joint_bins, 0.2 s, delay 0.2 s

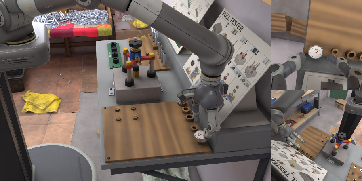R joints 47 65 17 54 -37 75 -142, 628 -451 81, 0 2 -100, 0 100 2, 55, tips 0 -41 176, 30 125 157, 0 38 178, -30 124 157. Torso joints 777. Camera 220 -1124 716, 22 81 -55, 97 -26 0

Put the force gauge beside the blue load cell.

128 133 128 127 129 123 130 92 128 128 128 128 128 128 128 128 128 128 128 128 128
